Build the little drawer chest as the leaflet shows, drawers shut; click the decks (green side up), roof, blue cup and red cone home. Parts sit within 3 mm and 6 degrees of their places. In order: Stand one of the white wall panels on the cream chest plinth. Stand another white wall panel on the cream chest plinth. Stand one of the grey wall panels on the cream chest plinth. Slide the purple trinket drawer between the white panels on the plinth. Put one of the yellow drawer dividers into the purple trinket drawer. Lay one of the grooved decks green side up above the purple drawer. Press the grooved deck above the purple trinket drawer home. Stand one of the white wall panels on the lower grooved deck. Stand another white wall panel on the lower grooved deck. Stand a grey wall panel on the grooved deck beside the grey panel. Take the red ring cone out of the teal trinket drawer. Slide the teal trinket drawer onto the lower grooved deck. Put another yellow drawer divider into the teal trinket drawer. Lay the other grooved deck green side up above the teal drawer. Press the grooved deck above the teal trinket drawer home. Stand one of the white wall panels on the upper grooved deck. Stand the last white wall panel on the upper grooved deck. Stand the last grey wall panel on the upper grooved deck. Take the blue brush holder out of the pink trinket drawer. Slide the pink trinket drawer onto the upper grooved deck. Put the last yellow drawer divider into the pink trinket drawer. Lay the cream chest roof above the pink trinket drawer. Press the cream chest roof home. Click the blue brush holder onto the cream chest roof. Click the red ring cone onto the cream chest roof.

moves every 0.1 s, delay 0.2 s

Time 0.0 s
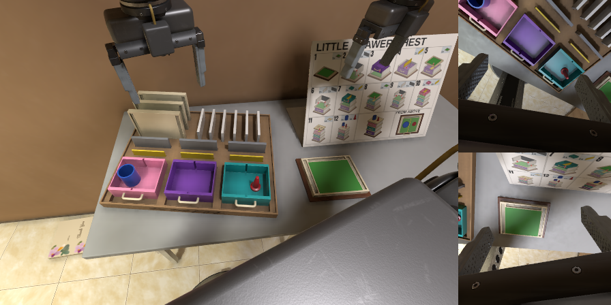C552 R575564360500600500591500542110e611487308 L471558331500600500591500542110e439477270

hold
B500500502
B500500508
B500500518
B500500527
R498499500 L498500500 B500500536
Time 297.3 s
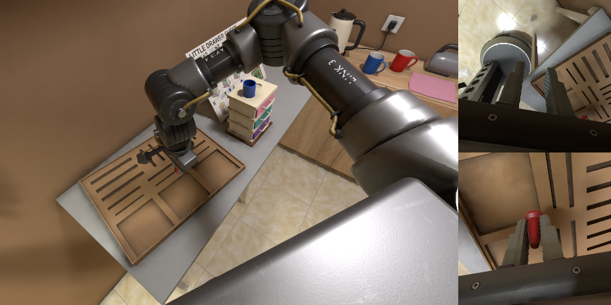C552 R459633341481597515430475567016e521539353 L374576272500600500509500600026e357498213

R513465552514500508500
R513465551511500503500
R514466550507500499500
R514466549504499497500e521478497
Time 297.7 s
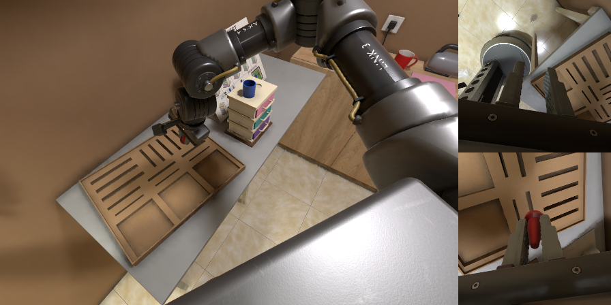C552 R464620361469589532434455560016e536532356 L374576272500600500509500600026e357498213

R515466549503499497500
R515466550503500496500
R516467549503500496500
R515467549503500496500
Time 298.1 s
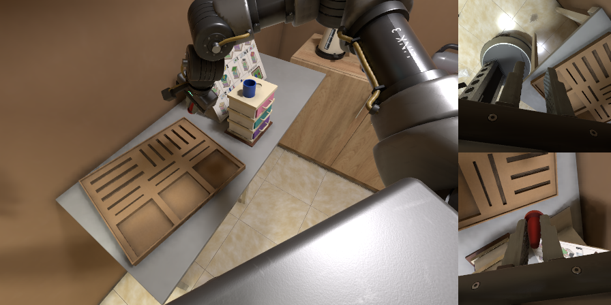C552 R471605383473589537431455557016e547522355 L374576272500600500509500600026e357498213

R516466549503499497500
R520469548503499496500
R527473547503500496500
R537483540502500495500e510491497
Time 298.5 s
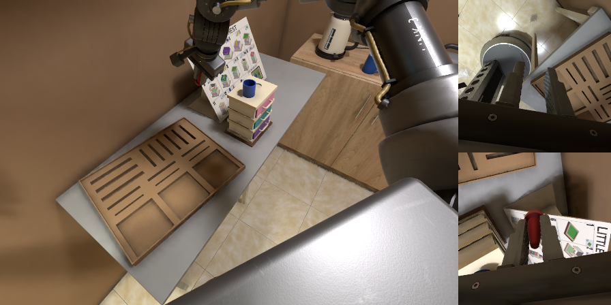C552 R476593400476589540429456555016e549518354 L374576272500600500509500600026e357498213

R546492533500499494500e515493498
R553504521493499491500
R554513510487499490500
R554519501483499490500
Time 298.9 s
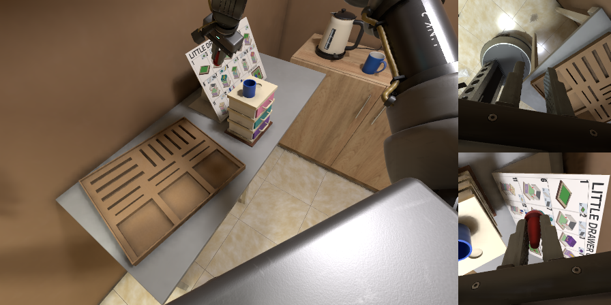C552 R491588415482590540425461553016e553515352 L374576272500600500509500600026e357498213

R552521498482499491500
R548520496482499492500
R544520496484499493500
R533522497487499495500
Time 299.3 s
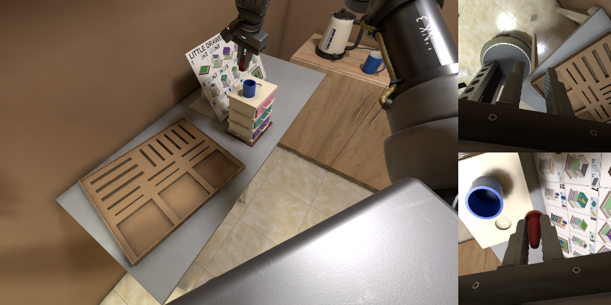C552 R515596415495599515420487559016e553518354 L374576272500600500509500600026e357498213

R522524497489500497500
R510522498493500498500
R503518499
R500510500
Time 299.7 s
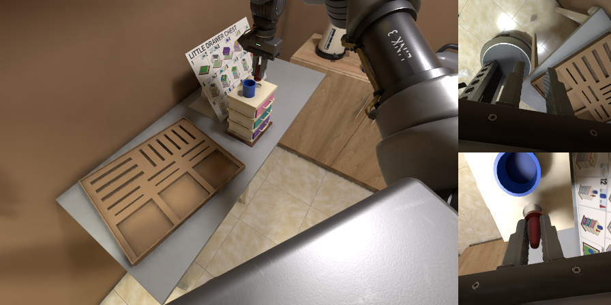C552 R524604414499600500420499559016e548525356 L374576272500600500509500600026e357498213

R500504500
hold
hold
hold
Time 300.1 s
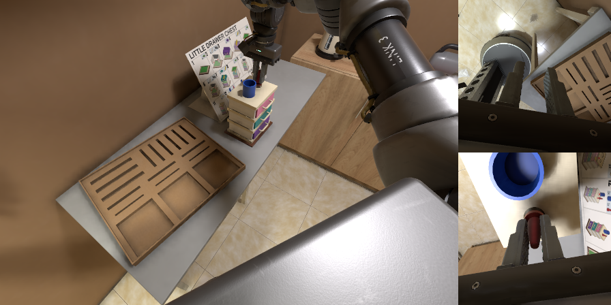C552 R524607414500600500419500559016e547527356 L374576272500600500509500600026e357498213

hold
R501500500501499500500
R501500499501499499500
R501501499
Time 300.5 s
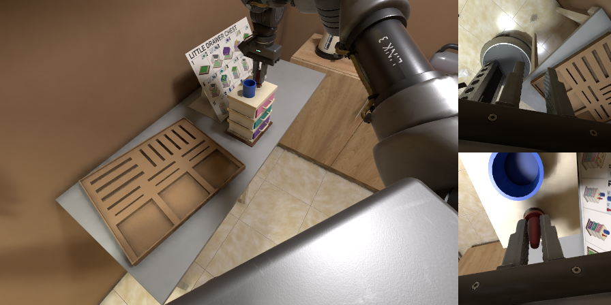C552 R524607414500600500419500559016e548527356 L374576272500600500509500600026e357498213

R500502500
R500504500
R500505500
R501505500
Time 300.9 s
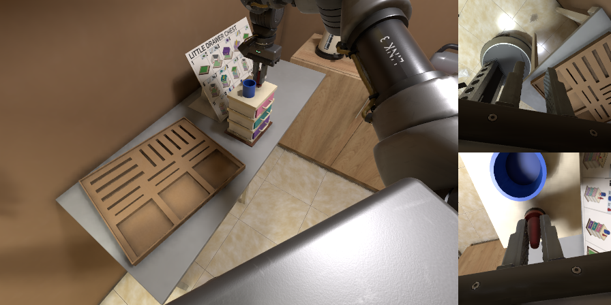C552 R524608414501600501419500559016e548527356 L374576272500600500509500600026e357498213

R501504500
hold
hold
hold
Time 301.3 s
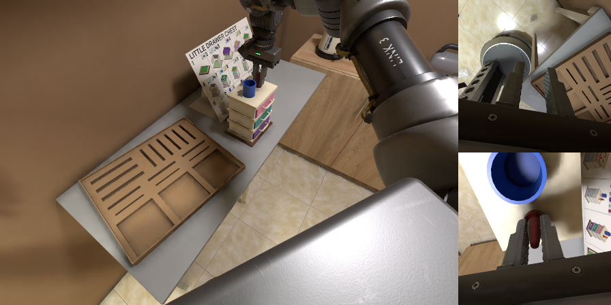C552 R525610414501600501419500559016e549528357 L374576272500600500509500600026e357498213

hold
R501502500
R501504500
R501506500
R501508500
R501510500
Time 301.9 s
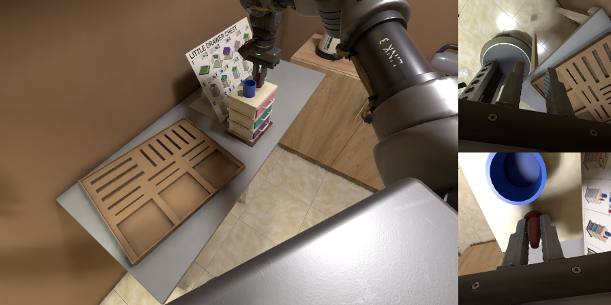C552 R525610414501600501419500559016e549528357 L374576272500600500509500600026e357498213

R501512500
hold
hold
hold
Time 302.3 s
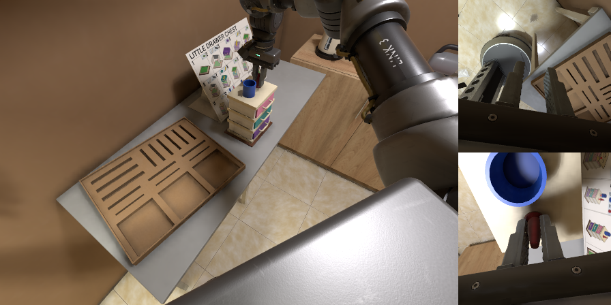C552 R524610415501600502419499559015e549529358 L374576272500600500509500600026e357498214

R501507500
R501503500
R501501500
R501499500
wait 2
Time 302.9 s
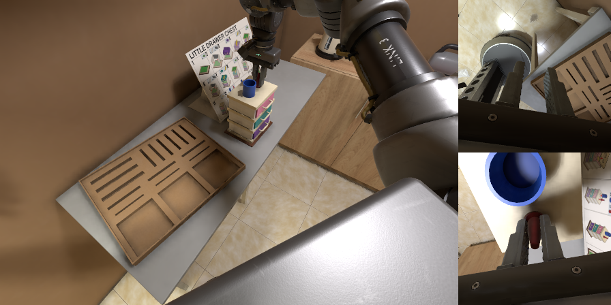C552 R524610414501600501419500559016e549528357 L374576272500600500509500600026e357498213

hold
R501498500
R501497500
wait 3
R501499500
R501500500501500500517
hold
hold
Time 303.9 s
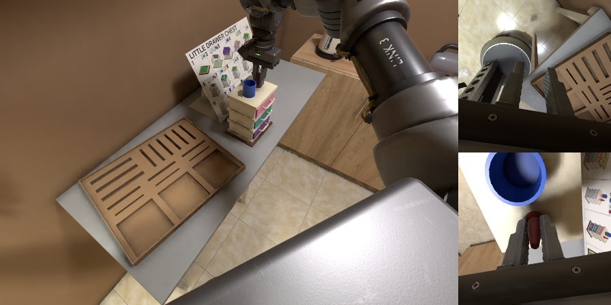C552 R524610414501600501419500559016e549528357 L374576272500600500509500600026e357498213

hold
hold
hold
hold
hold
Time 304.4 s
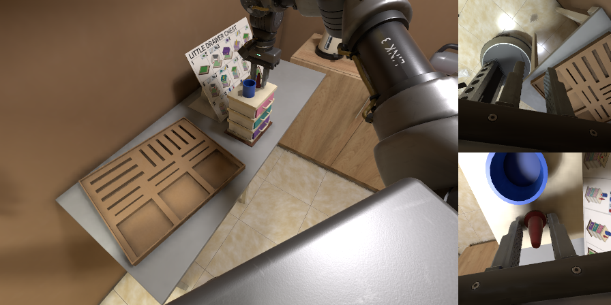C552 R525610414501600501419500559033e549528357 L374576272500600500509500600026e357498213

R500494500
R500487500
R500478500
R500472499
R499467498
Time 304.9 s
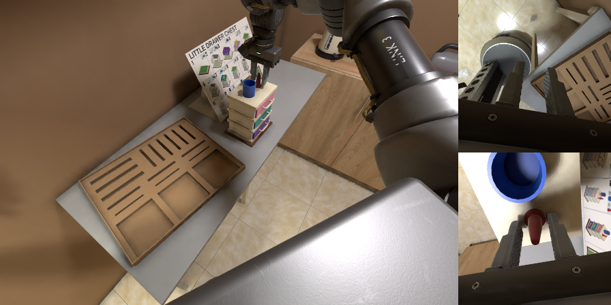C552 R524608414500600501419500559033e549527356 L374576272500600500509500600026e357498213

R498468497
R490474490
R481480481e500478493
R472484471
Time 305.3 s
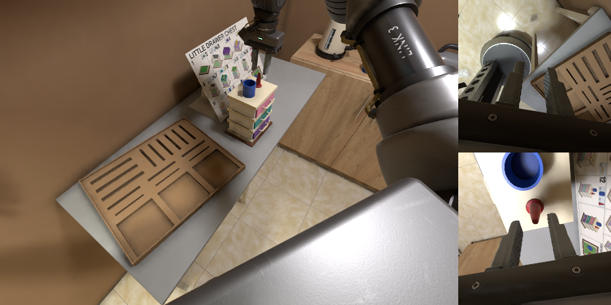C552 R524595413500600502419499559033e547519354 L374576272500600500509500600026e357498213

R466484465
R462484461e499477490
R462485461
R467492465
